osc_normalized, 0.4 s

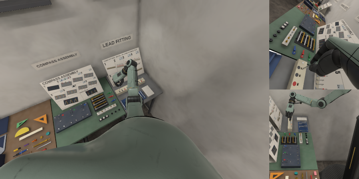R 601 305 932, 3 10 -99, -53 84 7, 0, tips 19 45 148, 22 64 150, 8 54 76, -13 52 67. Base. Head 14 56. Camera 99 18 1689, 54 14 -83, 25 -97 0

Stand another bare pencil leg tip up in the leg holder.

[0.114, -0.174, 0.003, -0.008, 0.000, -0.727, 1.00, 0.000, 0.000, 0.000, 0.000, 0.000, 0.000, 0.000, 0.000, 0.000, 0.000, 0.000, 0.000, 0.000, 0.000, 0.000, 0.000, 0.000]
